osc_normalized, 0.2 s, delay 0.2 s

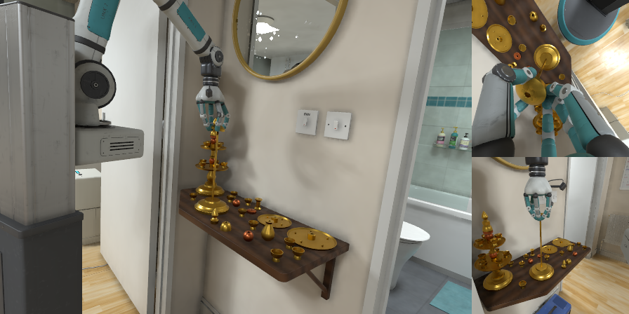R 479 -110 320, 1 -5 -100, 39 92 -4, 24, tips 0 -50 146, 5 -8 146, 1 0 147, -9 3 146, -49 -14 146. Base. Camera -397 -694 384, 87 46 -16, 48 -87 9

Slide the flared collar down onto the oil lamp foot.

[0.002, 0.002, -0.031, 0.000, 0.000, 0.000, 0.62, 0.000, 0.000, 0.000, 0.000, 0.000, 0.000, 0.000, 0.000, 0.000, 0.000, 0.000, 0.000, 0.000, 0.000, 0.000, 0.000, 0.000, 0.000]
